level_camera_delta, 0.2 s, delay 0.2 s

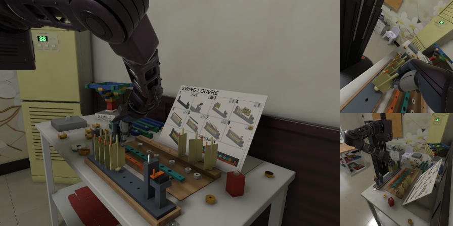R -144 240 596, -4 100 0, -75 -3 66, 0, tips 14 35 105, 20 48 105, 6 46 105, -8 36 47, -18 35 43. Base. Camera 1143, 1 23 97, 100 -2 0

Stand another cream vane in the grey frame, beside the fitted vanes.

R500510500500500500500t502516494i499494498m499490495r500499500l500500500 B500500500
